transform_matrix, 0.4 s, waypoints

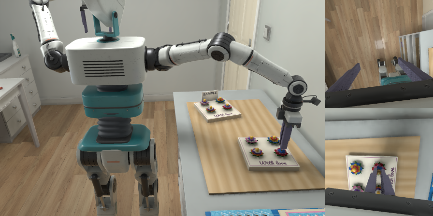R -209 -728 925, 0 0 -100, -99 13 0, 13. L 418 136 1280, 0 0 -100, 0 -100 0, 128. Base. Camera -1089 -287 1560, 89 4 -46, 3 -100 -3
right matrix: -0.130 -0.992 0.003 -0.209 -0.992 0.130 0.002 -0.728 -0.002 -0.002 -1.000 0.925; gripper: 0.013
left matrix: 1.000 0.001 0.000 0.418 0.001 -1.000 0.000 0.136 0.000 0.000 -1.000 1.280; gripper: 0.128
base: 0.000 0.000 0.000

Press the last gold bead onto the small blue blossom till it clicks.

right matrix: -0.130 -0.992 0.002 -0.209 -0.992 0.130 0.002 -0.728 -0.002 -0.002 -1.000 0.909; gripper: 0.000
